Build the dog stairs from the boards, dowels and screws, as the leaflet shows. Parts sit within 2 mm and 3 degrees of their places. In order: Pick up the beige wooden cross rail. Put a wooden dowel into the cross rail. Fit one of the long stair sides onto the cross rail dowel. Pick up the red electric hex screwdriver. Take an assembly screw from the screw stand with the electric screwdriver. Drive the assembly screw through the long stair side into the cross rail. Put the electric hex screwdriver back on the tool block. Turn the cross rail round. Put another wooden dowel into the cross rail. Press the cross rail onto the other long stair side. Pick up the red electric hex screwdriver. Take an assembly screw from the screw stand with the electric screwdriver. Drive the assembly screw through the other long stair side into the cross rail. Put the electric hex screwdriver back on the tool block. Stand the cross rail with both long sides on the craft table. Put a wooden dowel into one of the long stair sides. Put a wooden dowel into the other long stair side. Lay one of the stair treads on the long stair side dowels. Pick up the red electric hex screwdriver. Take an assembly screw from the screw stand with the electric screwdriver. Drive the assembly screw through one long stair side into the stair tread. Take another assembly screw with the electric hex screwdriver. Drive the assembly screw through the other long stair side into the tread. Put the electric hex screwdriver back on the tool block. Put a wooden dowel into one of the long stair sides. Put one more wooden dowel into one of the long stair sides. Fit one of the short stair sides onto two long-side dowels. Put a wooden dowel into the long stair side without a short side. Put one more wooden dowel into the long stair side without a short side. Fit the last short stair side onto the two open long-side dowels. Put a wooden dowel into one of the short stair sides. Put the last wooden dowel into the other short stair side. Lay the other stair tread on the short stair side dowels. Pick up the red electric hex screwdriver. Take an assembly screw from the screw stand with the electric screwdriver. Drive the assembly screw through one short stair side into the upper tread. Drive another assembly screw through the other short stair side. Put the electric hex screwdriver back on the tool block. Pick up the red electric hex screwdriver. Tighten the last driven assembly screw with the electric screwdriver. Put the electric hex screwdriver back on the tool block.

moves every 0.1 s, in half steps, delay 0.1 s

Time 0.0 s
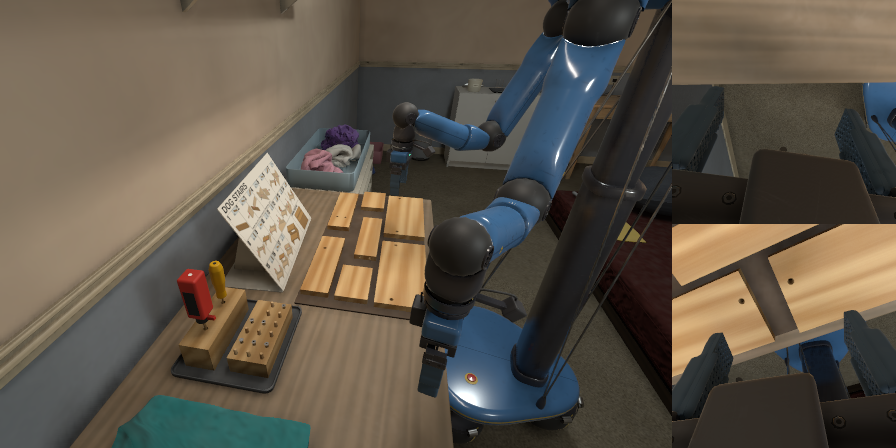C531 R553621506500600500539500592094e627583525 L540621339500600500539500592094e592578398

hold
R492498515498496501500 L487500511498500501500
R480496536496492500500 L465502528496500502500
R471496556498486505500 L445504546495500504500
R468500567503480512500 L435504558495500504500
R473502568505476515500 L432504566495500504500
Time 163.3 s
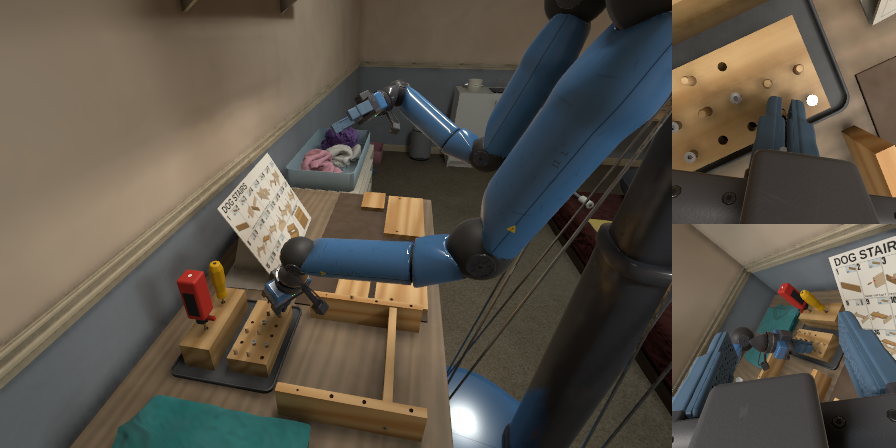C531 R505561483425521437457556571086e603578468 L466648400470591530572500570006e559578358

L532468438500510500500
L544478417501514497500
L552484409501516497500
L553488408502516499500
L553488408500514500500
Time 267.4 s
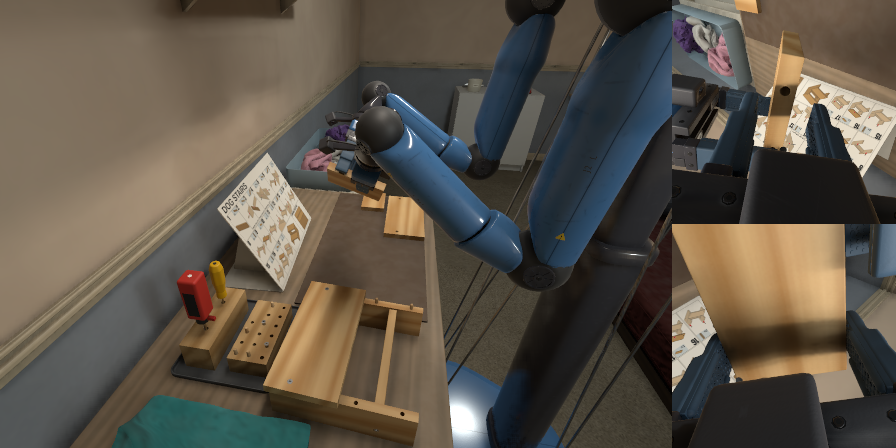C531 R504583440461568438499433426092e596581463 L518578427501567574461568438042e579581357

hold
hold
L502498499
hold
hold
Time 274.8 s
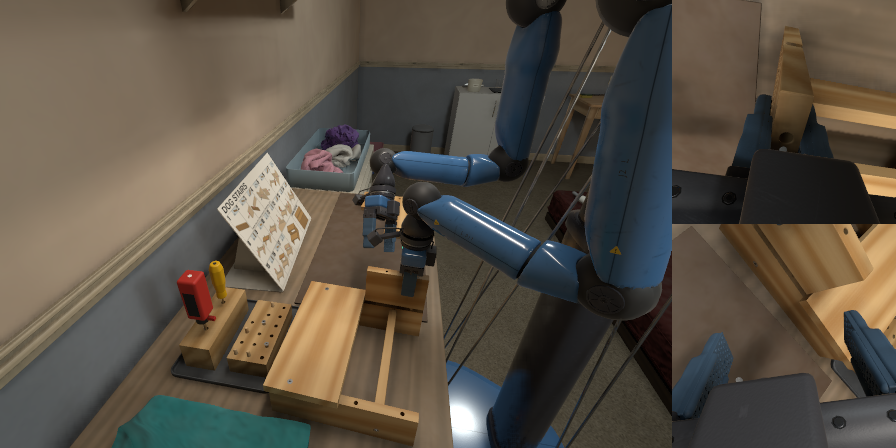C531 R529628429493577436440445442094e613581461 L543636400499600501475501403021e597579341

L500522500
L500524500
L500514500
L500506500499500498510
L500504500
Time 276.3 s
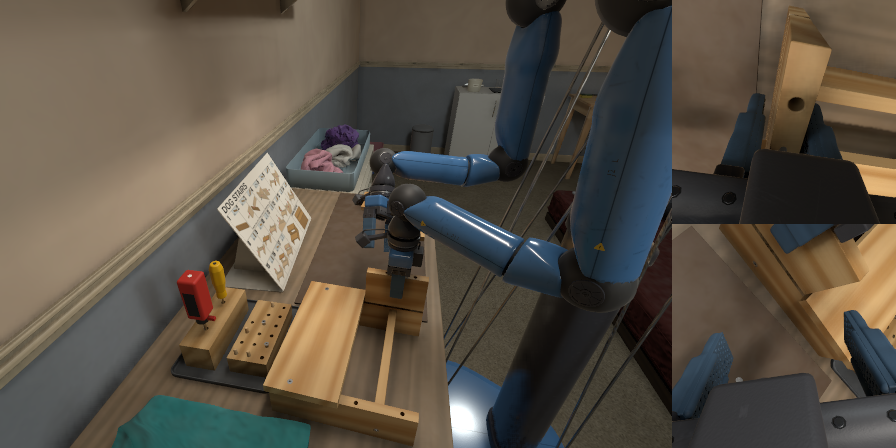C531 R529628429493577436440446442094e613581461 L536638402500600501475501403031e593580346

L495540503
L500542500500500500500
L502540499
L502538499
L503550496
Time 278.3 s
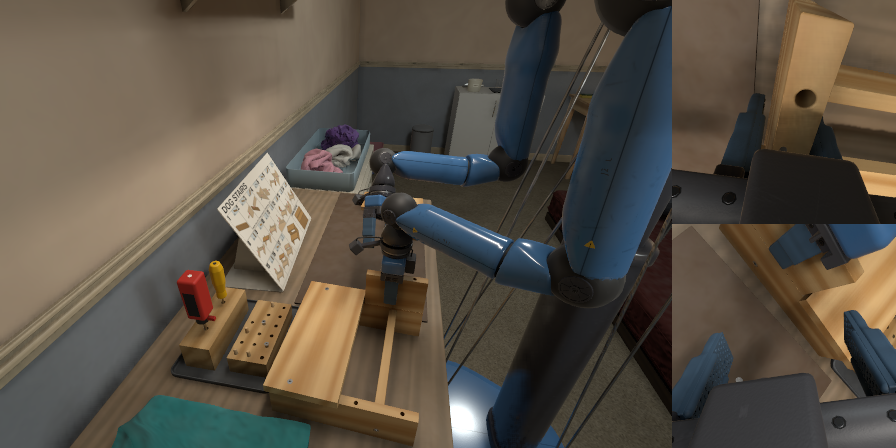C531 R529628429493577436440445442094e613581461 L534642402501600499475500403031e592581348

L498422501
L496420502500498500488
L482434504502488499500
L463454507503478496500
L449472509503470496500
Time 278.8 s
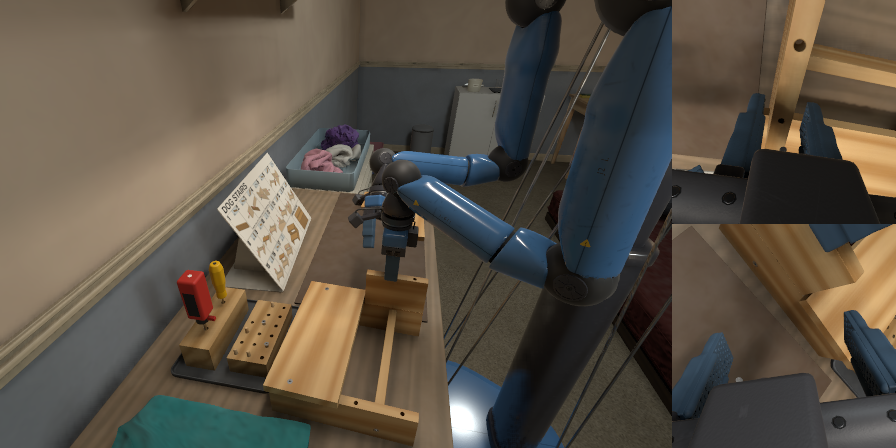C531 R529628429493577436440445442094e613581461 L532624403500600501479501402031e590581350

L443488512503466496500
L443496512505466497500
L444500509505466497500
L448502507505466496500
L451506508506464495500
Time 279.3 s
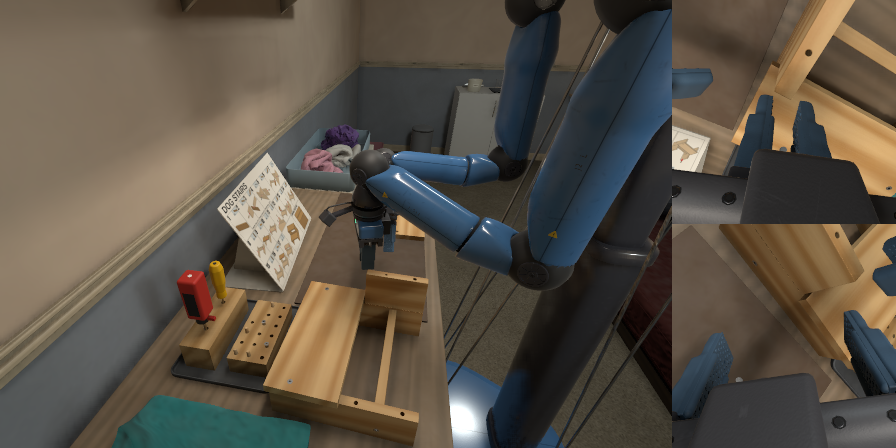C531 R529628429493577436440446442094e613581461 L516621405504600506513505401019e577581360

L451508508507464497500
L451510508507466497500
L452512507507466497500
L454514506506466495500
L457516507506466495500
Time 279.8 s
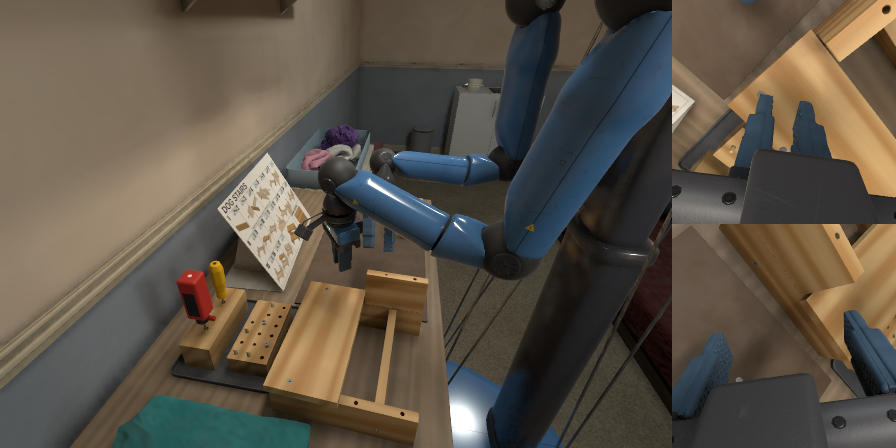C531 R529628429493577436440446442094e613581461 L503623407505599513542510410019e570580363

L457516507506466495500
L458516505506464495500
L461516506506466495500
L461516506508466494500
L460516504508466494500
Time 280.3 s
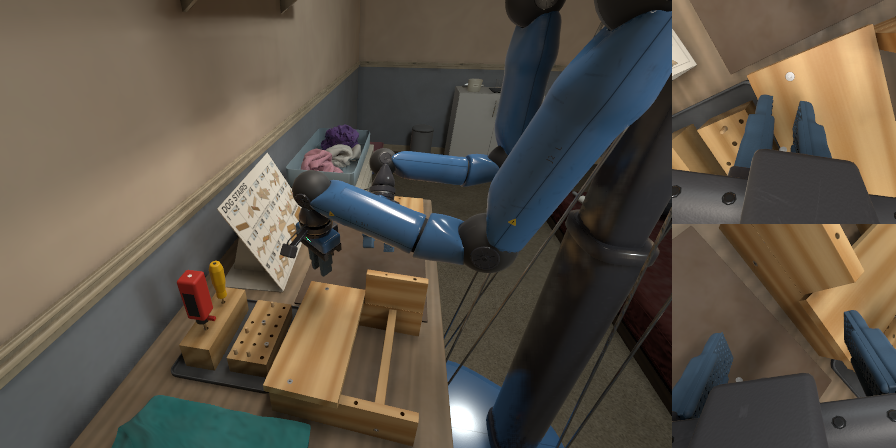C531 R529628429493577436440446442094e613581461 L490628409505597522572511432019e560578365

L461516501506466495500
L463516502506466495500
L461514503508466494500
L461514501508466494500
L461512501506466495500
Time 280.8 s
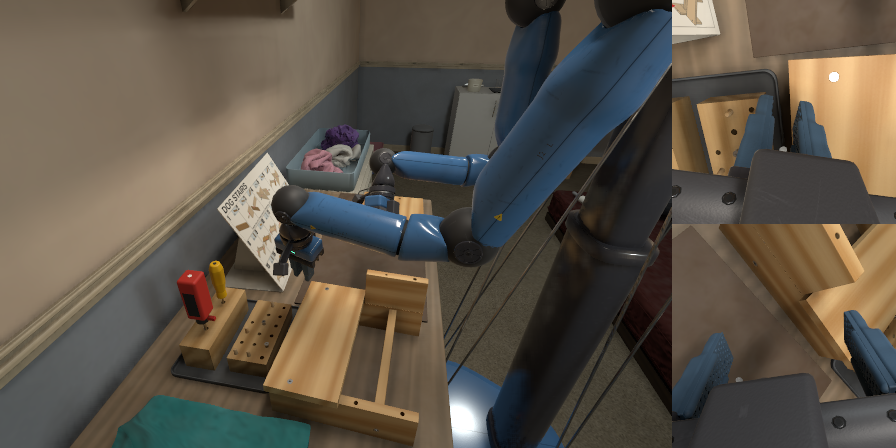C531 R529628429493577436440446442094e613581461 L480633410503595530591510460019e553575366

L462512498505466493500
L462512498508466494500
L462512498508466494500
L460510499508466494500
L461512501508466494500
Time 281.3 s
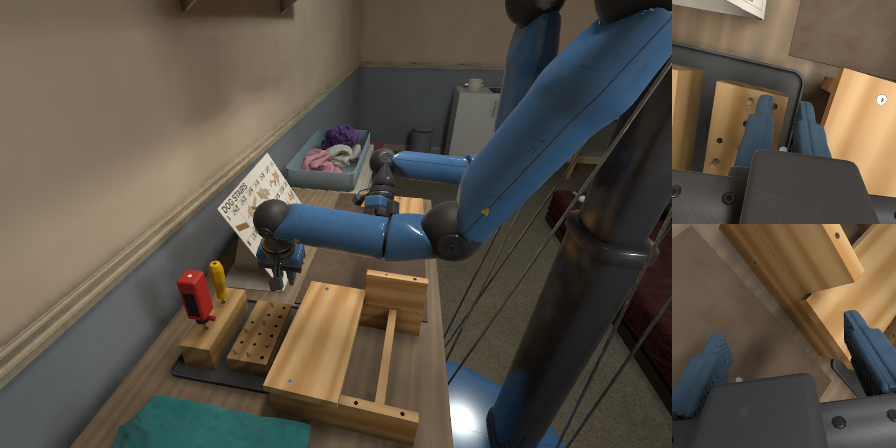C531 R529628429493577436440446442094e613581461 L470636410499593536599506489019e547573366

L464520499507468492500
L468530498506472495500
L479542499504482498500
L493546499502492499500
L500528500
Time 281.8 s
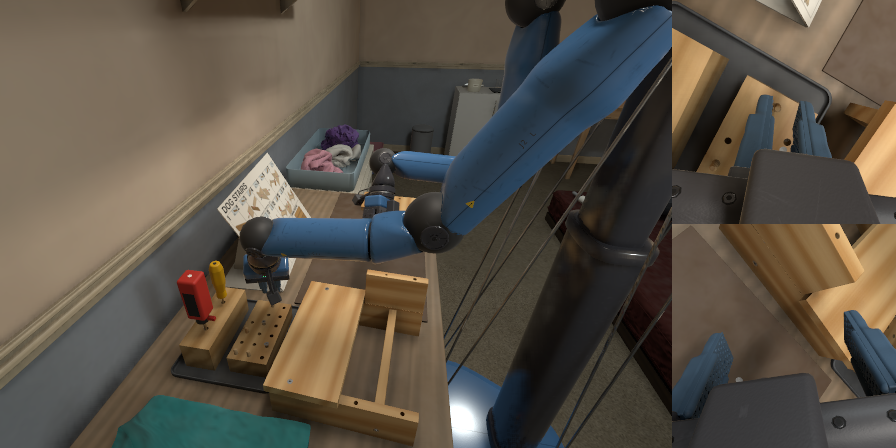C531 R529628429493577436440446442094e613581461 L461645410494591541599500516019e538569367

L500508500
hold
hold
hold
hold
R500500500 L498518501
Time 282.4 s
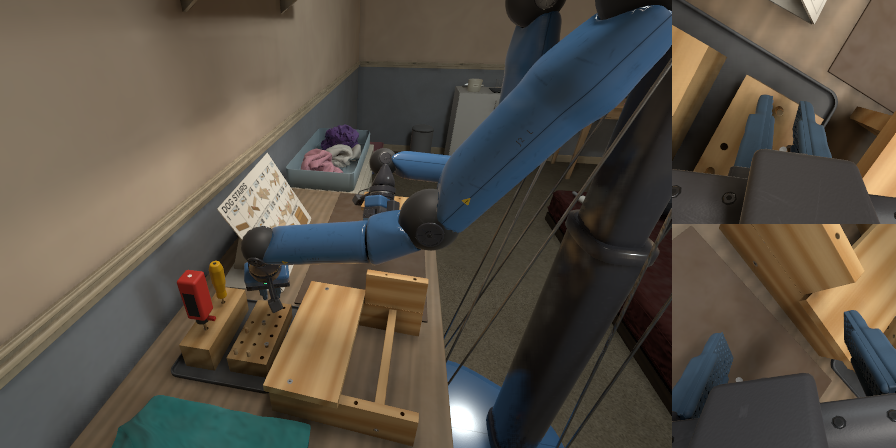C531 R529628429493577436440446442094e613581461 L461647410493591541599500516019e538568367

L498534501
L498532501
L498522501
L500512500
L500504500
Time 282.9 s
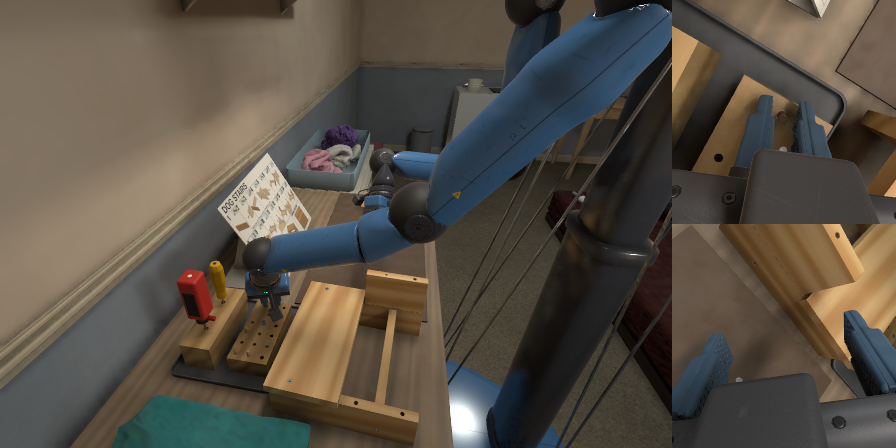C531 R528628429493577436440446442094e613581461 L460654410494591541599500516019e534566368

hold
L500498500500500500480
hold
hold
hold
hold
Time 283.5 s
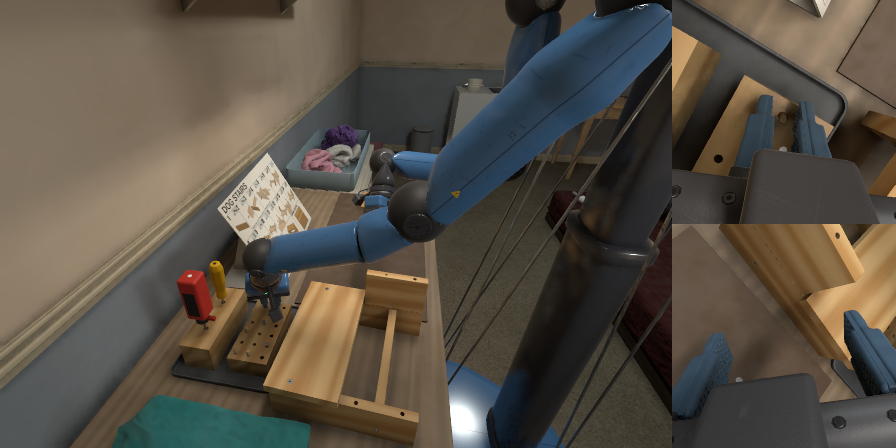C531 R529628429493577436440446442094e613581461 L460654410493591541599500516010e534565368

hold
hold
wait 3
L502500499
hold
hold
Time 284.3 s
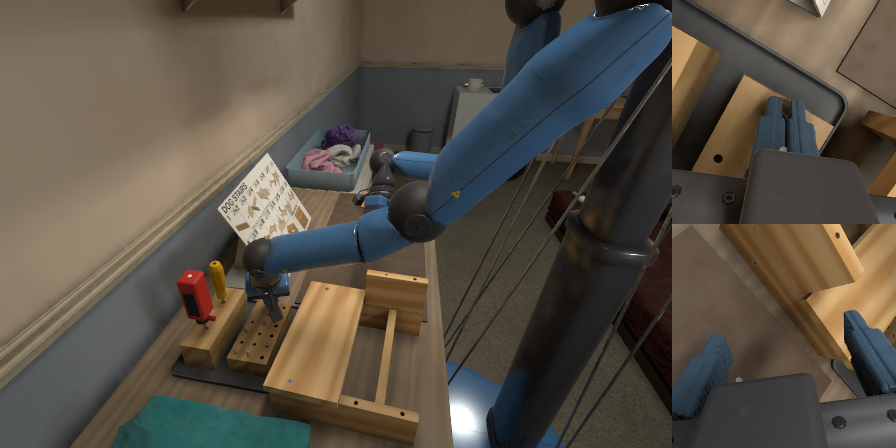C531 R529628429493577436440446442094e613581461 L460654410493591541599500516006e534566368

hold
L502478499
L503456496
L507448483
L514452464503500501500
L524454440506500499500
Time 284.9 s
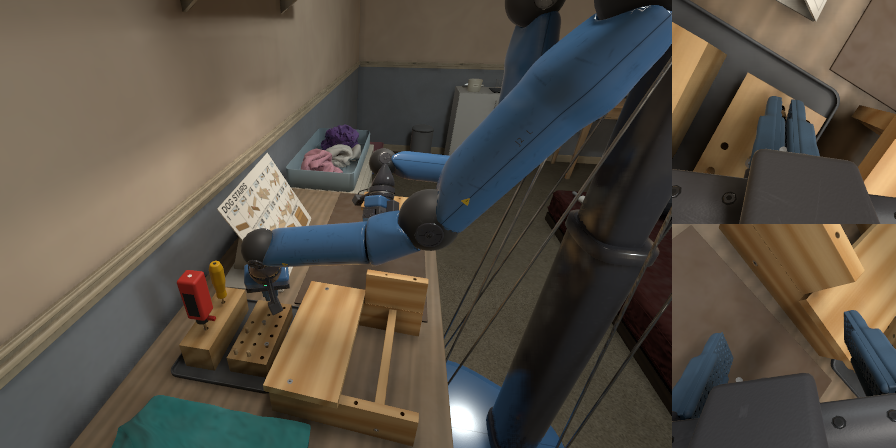C531 R529628429493577436440445442094e613581461 L461645407493591541599500516006e542571365

L530456419506500499500
L535458410506498499500
L538460408504496500500
L545468410504496500500
L552476411
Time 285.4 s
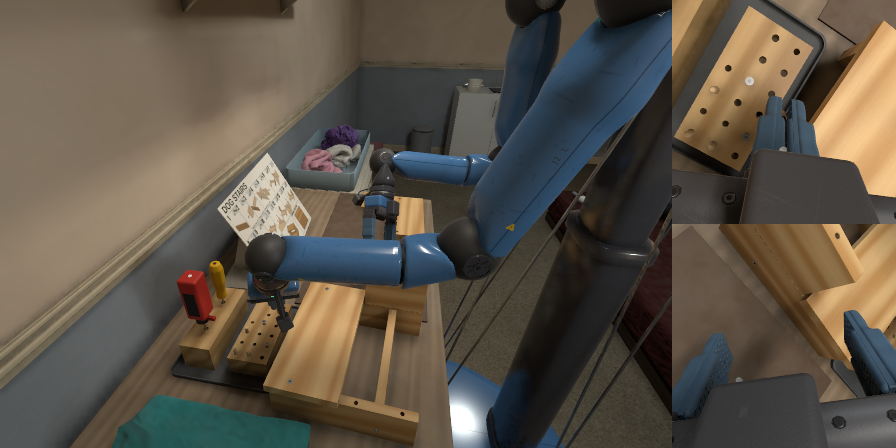C531 R529628429493577436440446442094e613581461 L470634385491588546598500518006e557577355

L559484414502496499500
L564492416
L572498419499496498500
L576500422498494496500
L577504425496494497500
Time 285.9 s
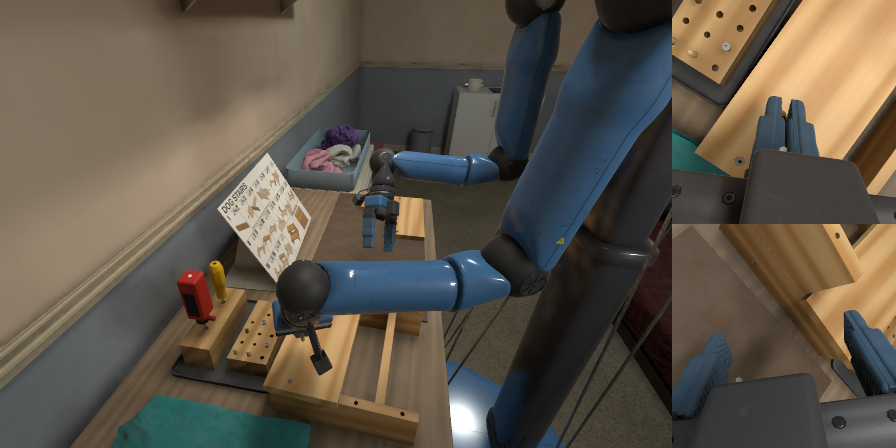C531 R529628429493577436440445442094e613581461 L486631364490588547598499521006e570580353

L578510427495494498500
L577514430493494499500
L569520436493496499500
L545532456493498499500
L522540476
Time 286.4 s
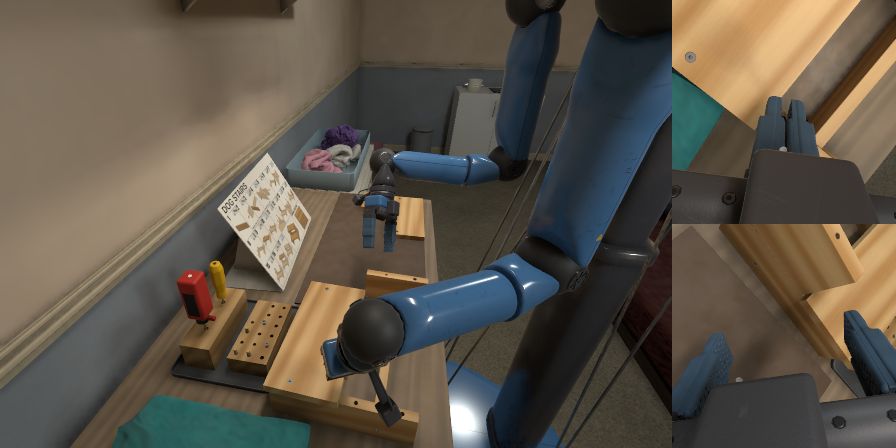C531 R529628429493577436440445442094e613581461 L506633345488590542596500527006e584581356

L506528490
L501510497
hold
hold
L502512499499498503500
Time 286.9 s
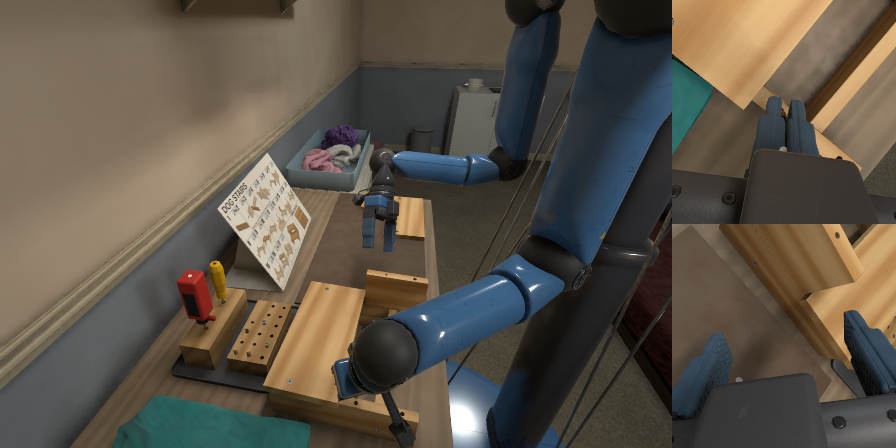C531 R528628429493577436440446442094e613581461 L509639342489591541596500527006e585581357

L502524499
L502522499501500502500
L499512498
L499510498
L500510500
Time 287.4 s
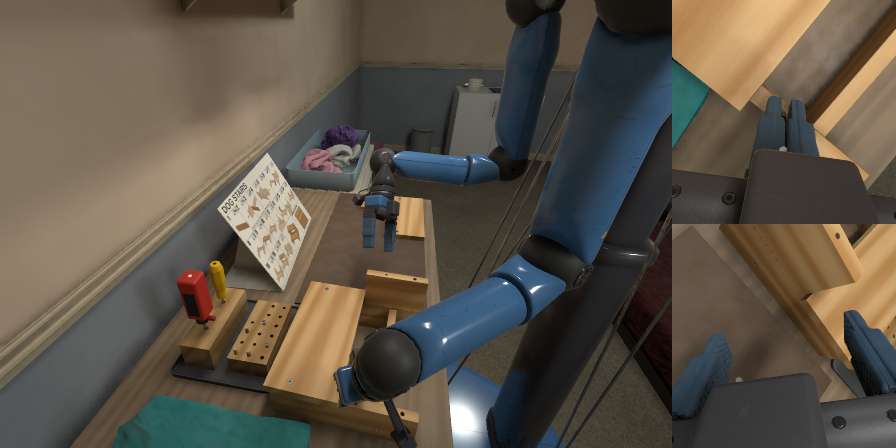C531 R529628429493577436440446442094e613581461 L509643342487590541596501527006e586581357

L500506500
hold
hold
hold
L500512500
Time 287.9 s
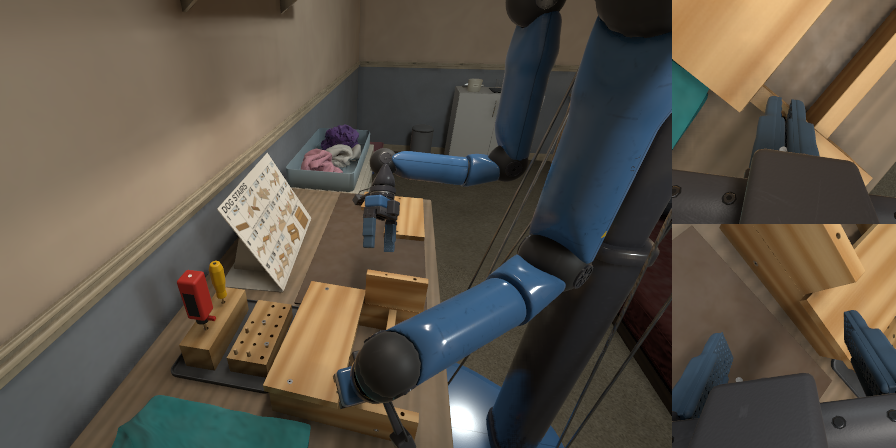C531 R529628429493577436440445442094e613581461 L509644342487590541596502527006e586581357

L500520500
L500524500
L500524500
L500512500
L502500499497500499514
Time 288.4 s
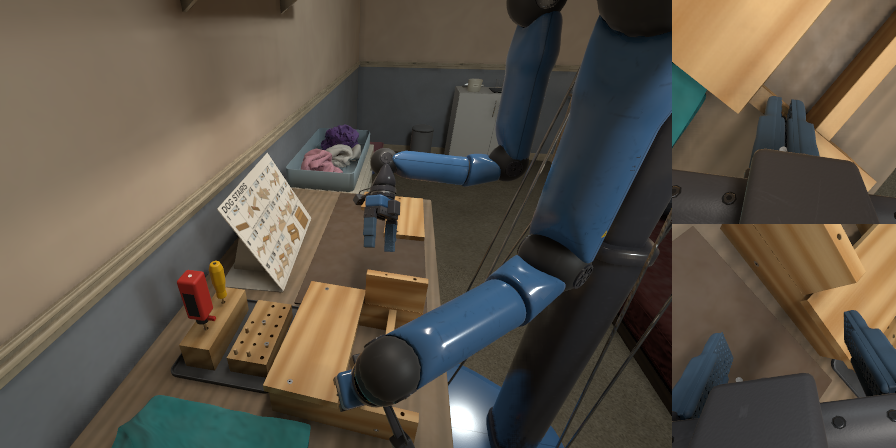C531 R529628429492576436440445442094e613581461 L509646342487590541596502527006e585581356

L502498499
hold
hold
L501494502
L500482500
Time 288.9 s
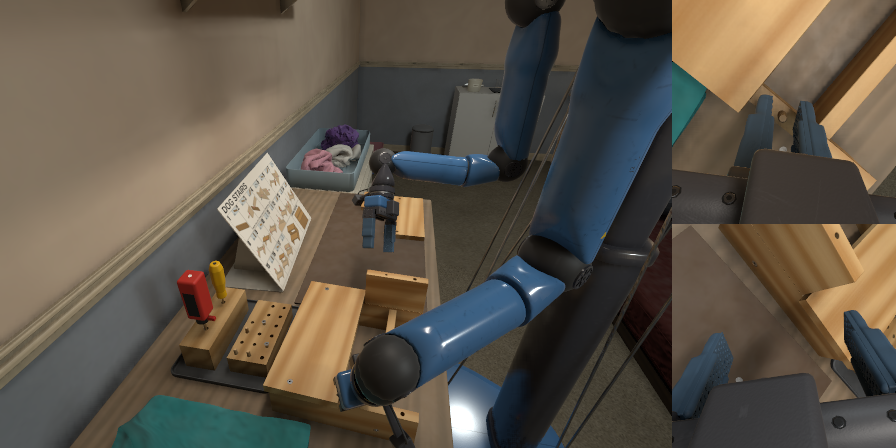C531 R529628429493577436440445442094e613581461 L509645342487591540596502527020e586581357

L501470502
L511478508501500497500
L518494514503500496500
L514510511
L507522505
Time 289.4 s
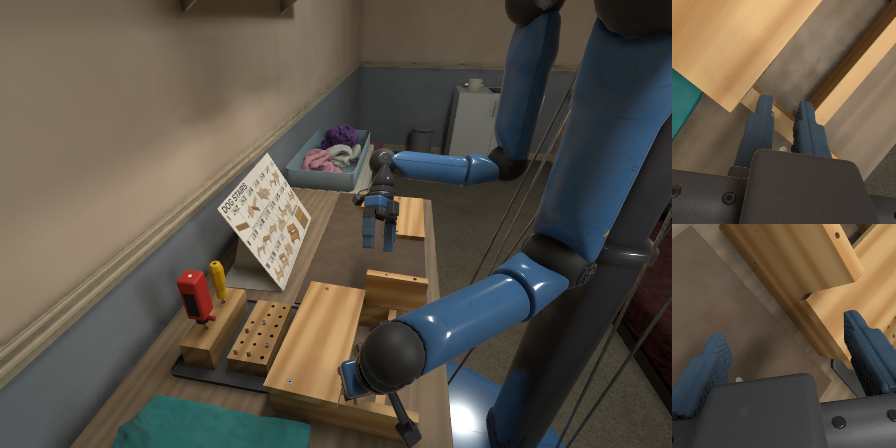C531 R529628429493577436440446442094e613581461 L512642344488591541596500528020e588581358

L503526501
L500528500
L500536500
L500536500
L500516500
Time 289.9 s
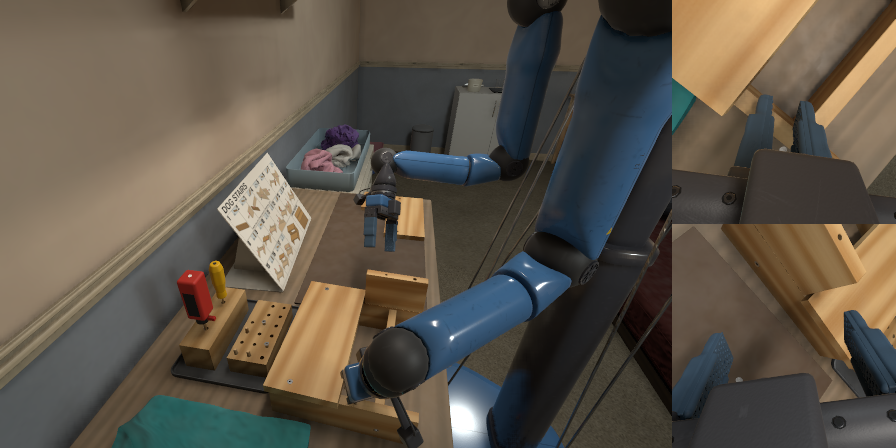C531 R529628429492576436440445442094e613581461 L512645344486590541596502527019e588581358

L500492500
L500468500
L500452500
L504466503
hold
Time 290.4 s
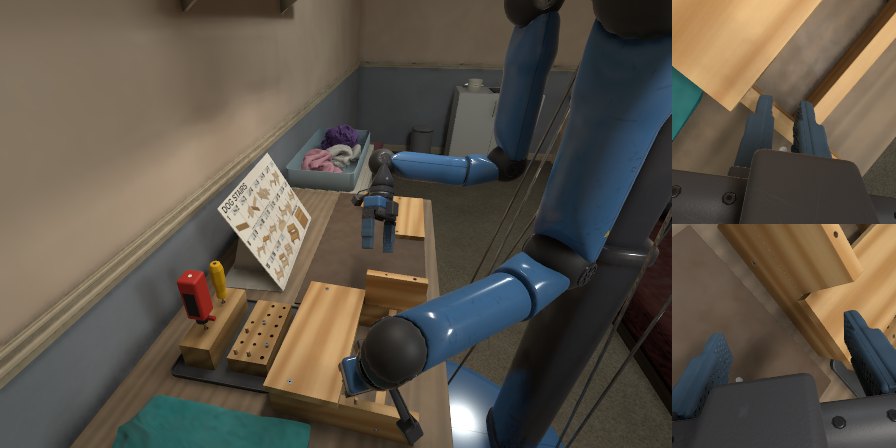C531 R528628428493577436440446442094e613581461 L512638343488591541596500528020e589581359

hold
hold
hold
hold
L499500498
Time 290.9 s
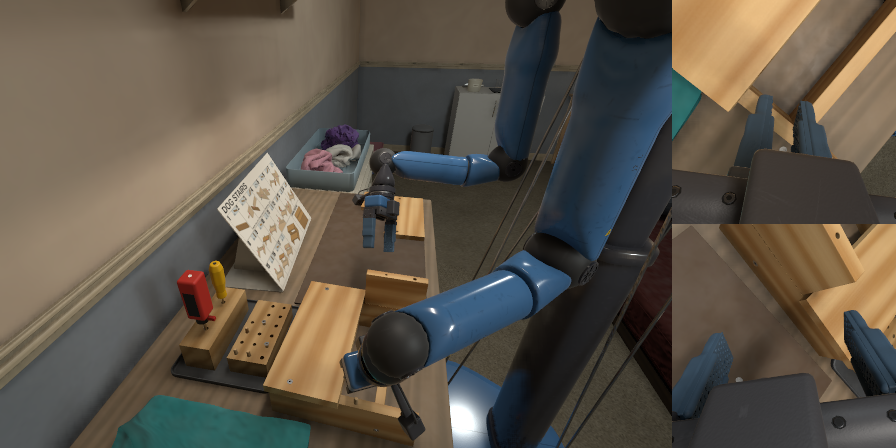C531 R528628429493577436440446442094e613581461 L512638344488591541596500527020e589581359

L499500498
hold
hold
hold
L466498507500496500500
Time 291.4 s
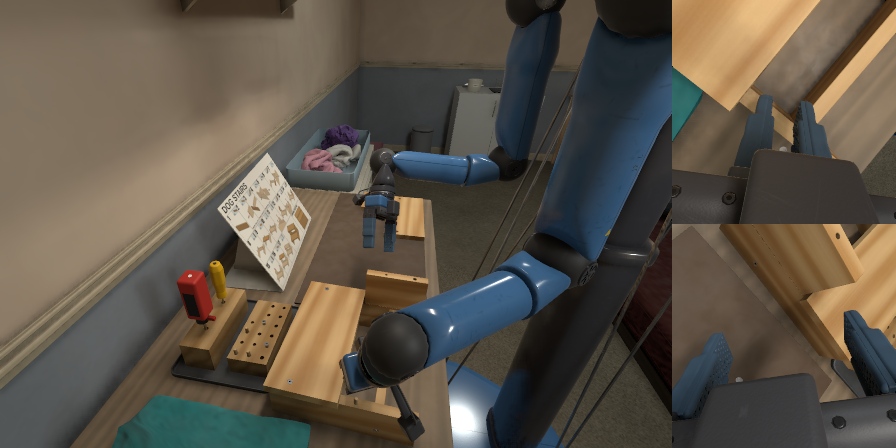C531 R529628429493577436440445442094e613581461 L512638344488591541596500527020e589581358

L432498515501490502500
L409498524502488504500
L401500530504486503500
L397498536504484503500
L400498541504484503500
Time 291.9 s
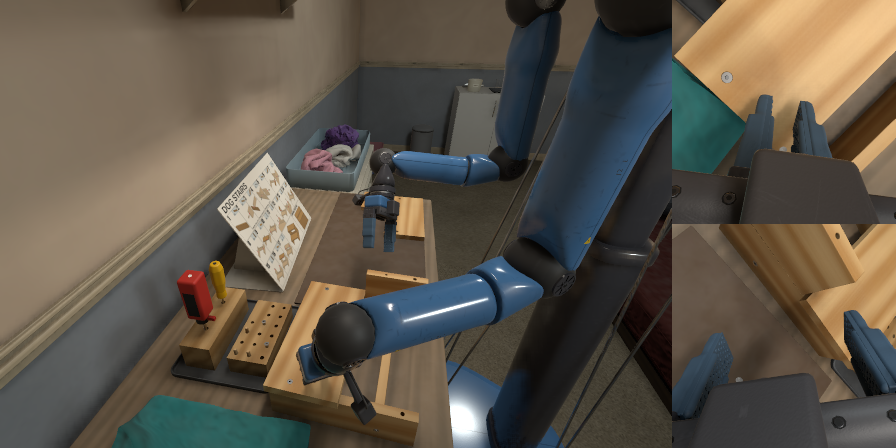C531 R529628429493577436440446442094e613581461 L491638349483590541593501537020e578581353

L403498547504482503500
L404498550504482503500
L409500555504482503500
L413502559505480502500
L421512558505480502500
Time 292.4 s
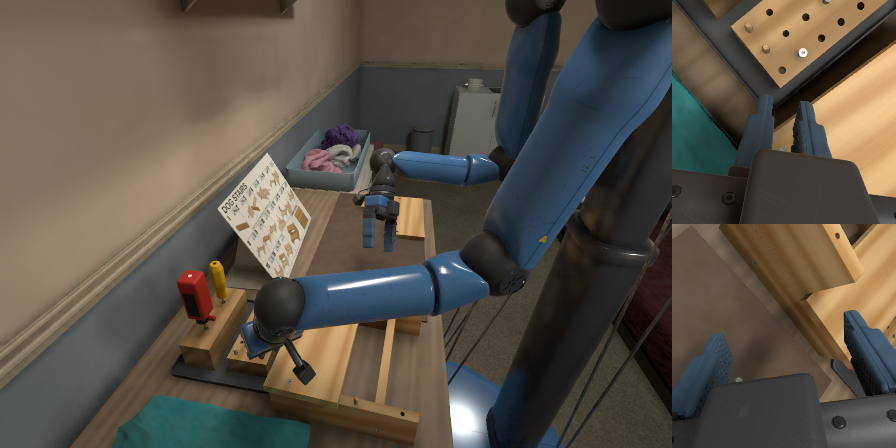C531 R529628429493577436440446442094e613581461 L462638365474588540585501553020e556577352

L434524552504484503500
L460538532503490501500
L484544512
L497530504500498500500
L500510500
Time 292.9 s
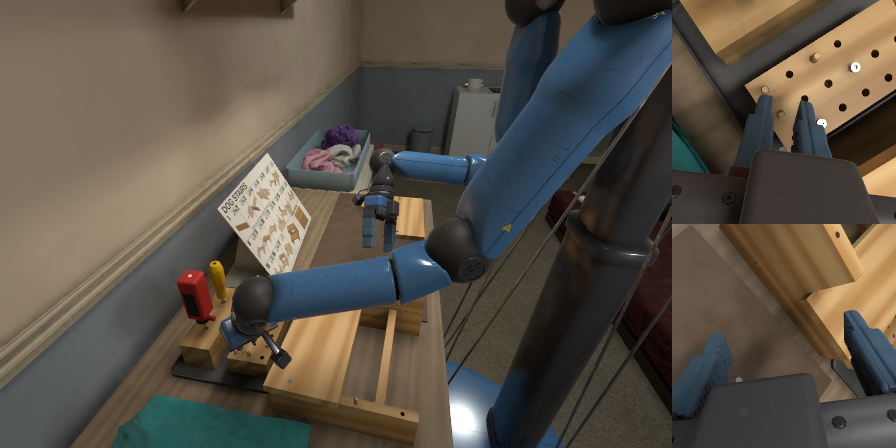C531 R528628429493577436440446442094e613581461 L452646373471587540580500560020e547574353

hold
hold
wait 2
L503500501
hold
hold
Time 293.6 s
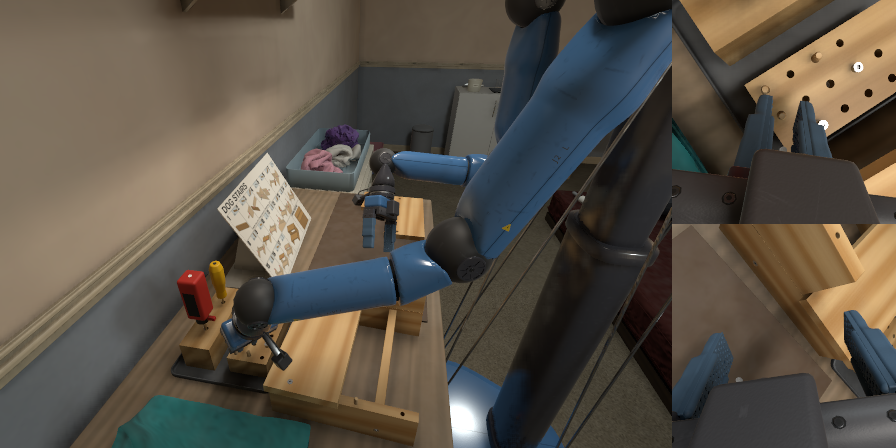C531 R529628429493577436440446442094e613581461 L452647373470587540580500560020e547574353

hold
L501516502
L501534502
L501534502
L500524500
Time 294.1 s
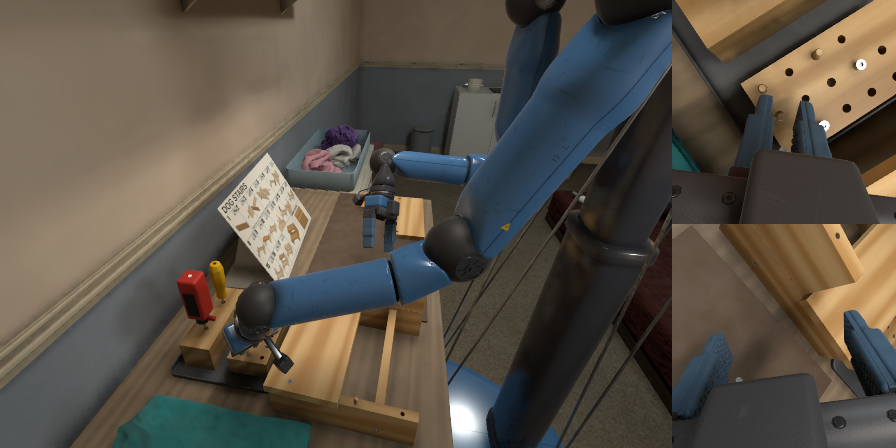C531 R529628429493577436440445442094e613581461 L453652373470587540580500560020e545573353

L499512498
hold
hold
L503500501501500502480
L501500502
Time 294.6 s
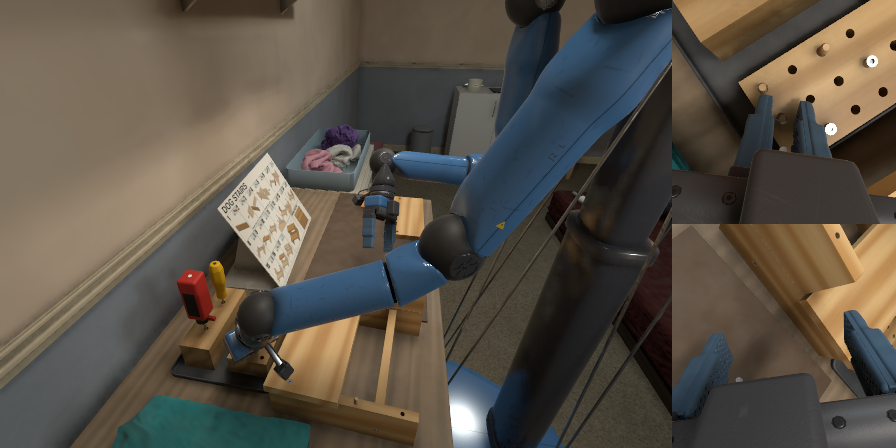C531 R529628429493577436440446442094e613581461 L453654373470587540580500560020e544572353

hold
hold
hold
hold
hold
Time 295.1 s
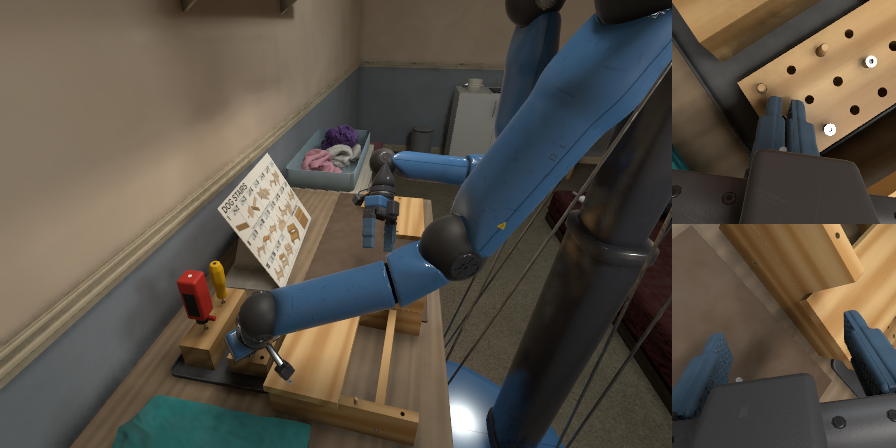C531 R529628429493577436440446442094e613581461 L453654373470586540580500560006e544572353

hold
L500476500
L502454499500498500500
L506450495499490498500
L512454492500482496500
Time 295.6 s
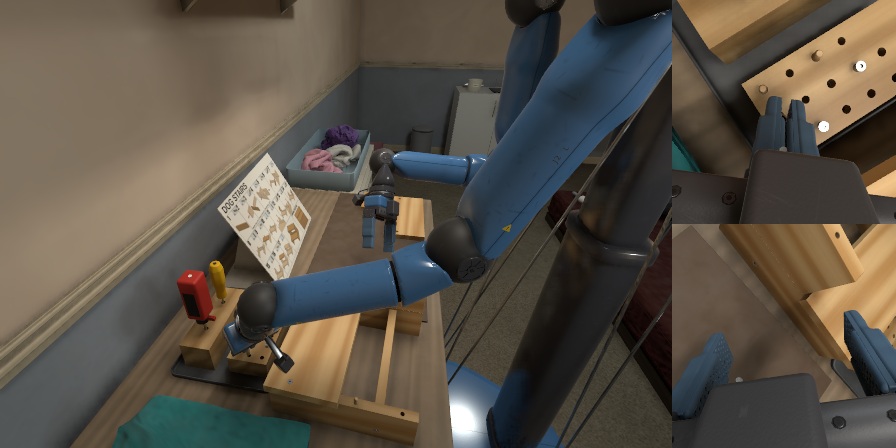C531 R529628429493577436440446442094e613581461 L453647373469587539578500563006e549574354

L519458489499474494500
L525464483498468492500
L529468482500464491500
L532472483500464491500
L532474484500464491500
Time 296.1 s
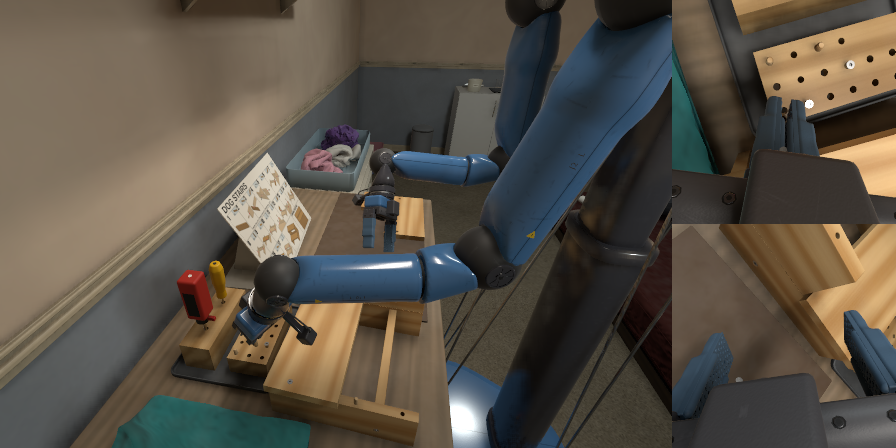C531 R529628429493577436440446442094e613581461 L459637369465589529558496581006e558578354

L532476483501464493500
L533478482501464493500
L536480483499464494500
L536482483499464494500
L535484481501464493500
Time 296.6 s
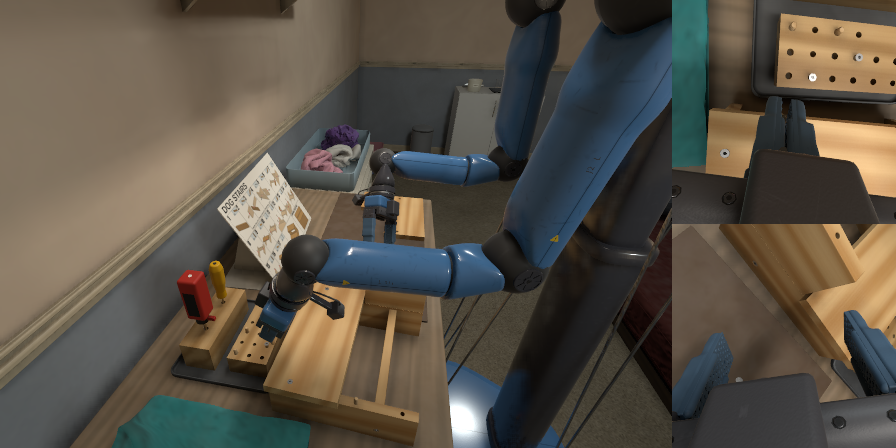C531 R529628429493577436440446442094e613581461 L469631364463591517526493596006e569580355

L535486481501464493500
L535486481499462494500
L535488481499462494500
L535488481500464496500
L535490481500464496500
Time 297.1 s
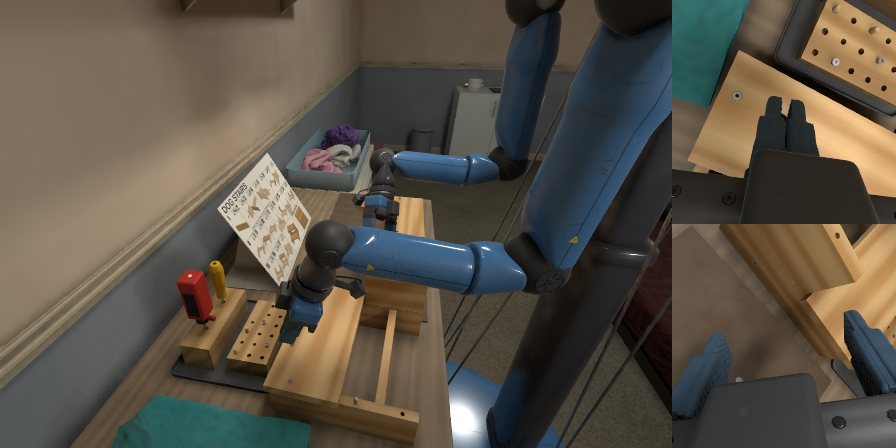C531 R529628429493577436440446442094e613581461 L479627358465593503487492599006e580581356

L537492480500462496500
L537494480498462496500
L538494482498464496500
L536494483498464496500
L537496480499464498500
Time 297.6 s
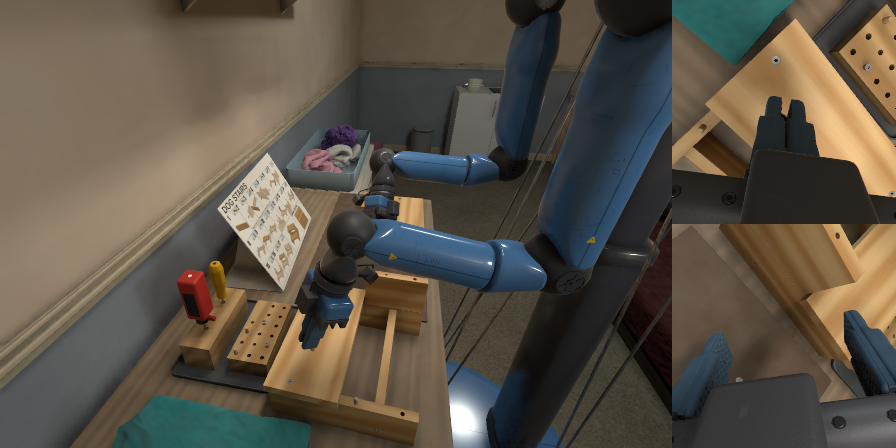C531 R529628429493577436440446442094e613581461 L490625353469595490453494588006e587581355

L537498480499464498500
L539500479496462497500
L539502479496462497500
L538502482497462499500
L538502482496464500500
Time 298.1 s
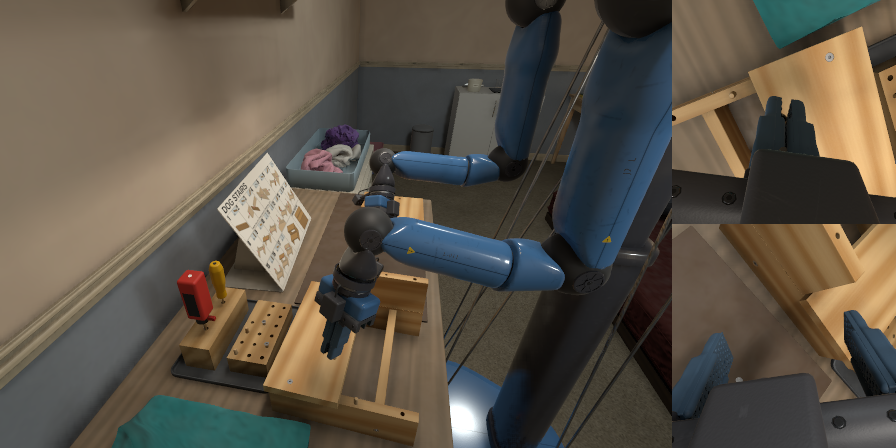C531 R529628429493577436440446442094e613581461 L499625348475595480428496569006e592581355

L540504481496464500500
L541506480496464500500
L541506480495462498500
L541508480493462499500
L541510480491464500500
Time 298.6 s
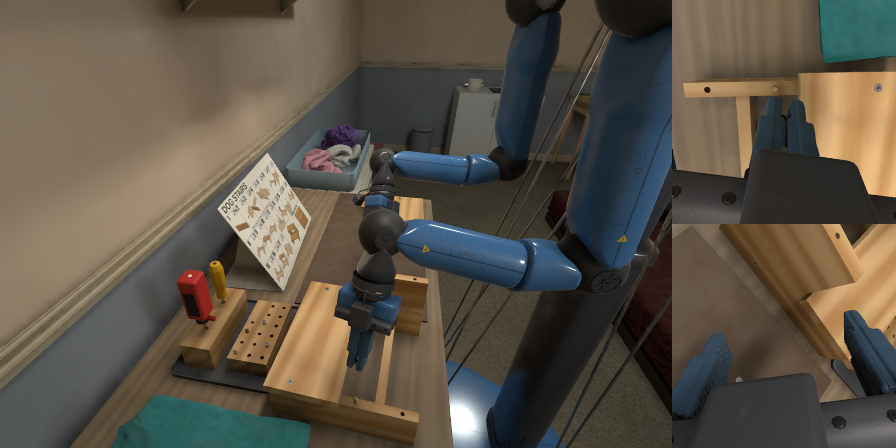C531 R529628429493577436440445442094e613581461 L510626343485594468408498539006e598580354

L541512480491464500500
L544514481491464500500
L544514481489464501500
L544516481488466499500
L546520480488466499500
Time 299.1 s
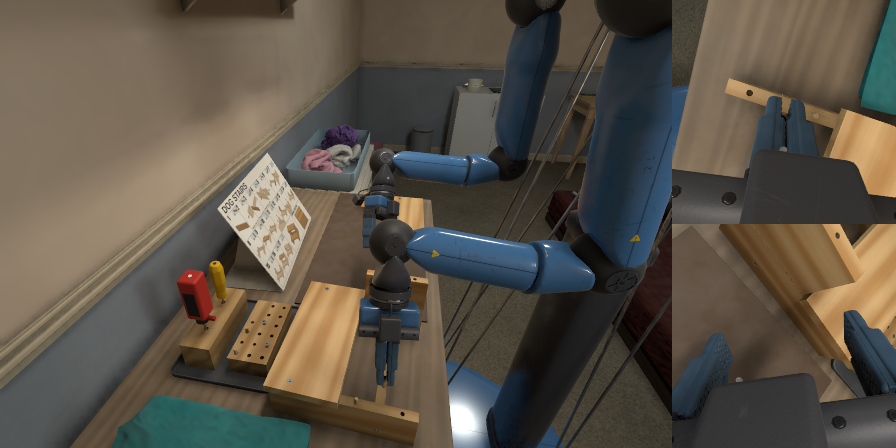C531 R529628429493577436440446442094e613581461 L523631337499590455400500503006e603579353

L542522482487468500500
L530532488491478500500
L515542495496490500500
L507530497
hold
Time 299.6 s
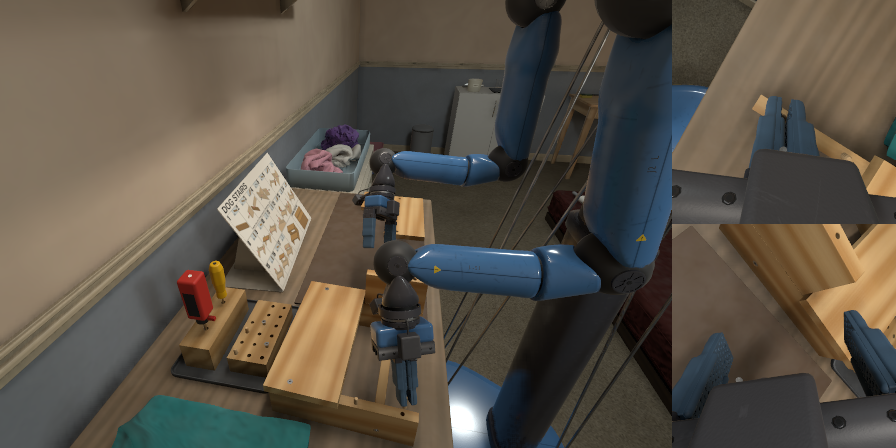C531 R529628429493577436440446442094e613581461 L530639334508586450401500485006e604579353

hold
hold
L501498502500498500500
L501502502
L498512501501500502500
L498520501503500505500
